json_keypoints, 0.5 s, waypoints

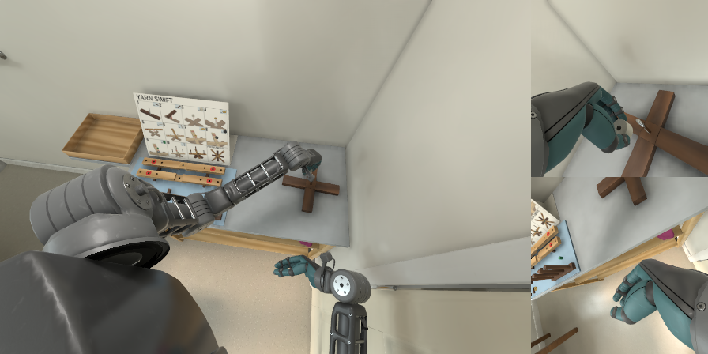R 252 78 172, -87 36 -33, 46 37 -80, 10, tips 15 34 125, 21 59 125, 4 59 125, -12 60 122. L 557 338 140, 1 1 -100, -98 -21 -1, 22, tips 15 -26 124, 24 -62 125, 7 -65 125, -10 -43 56. Base. Head 61 62. Camera 192 56 878, 23 41 -88, 87 -49 0
{"right": {"points": [356.4, 35.1, 212.1, 244.9, 72.6, 184.0, 258.8, 83.8, 159.9], "thumb": [15.1, 34.4, 124.6], "index": [20.8, 59.4, 125.3], "middle": [4.0, 59.4, 125.2], "ring": [-12.5, 60.3, 121.9]}, "left": {"points": [555.6, 336.8, 259.5, 536.2, 333.4, 139.3, 577.3, 342.2, 139.7], "thumb": [14.8, -26.5, 124.2], "index": [24.0, -62.5, 124.8], "middle": [6.8, -64.6, 125.1], "ring": [-9.9, -43.0, 55.8]}, "base": [0.0, 0.0, 0.000], "head": [1.057, 1.081]}

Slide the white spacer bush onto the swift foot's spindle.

{"right": {"points": [356.4, 35.8, 212.0, 244.9, 73.3, 184.0, 258.8, 84.5, 159.9], "thumb": [15.1, 34.1, 123.9], "index": [20.8, 59.6, 125.4], "middle": [4.0, 59.0, 124.8], "ring": [-12.5, 60.3, 122.0]}, "left": {"points": [587.0, 320.5, 253.8, 575.6, 318.9, 133.6, 601.5, 324.4, 134.0], "thumb": [17.8, -55.0, 113.1], "index": [21.6, -49.7, 119.9], "middle": [5.4, -49.7, 118.2], "ring": [-9.9, -43.1, 55.9]}, "head": [1.056, 1.081]}
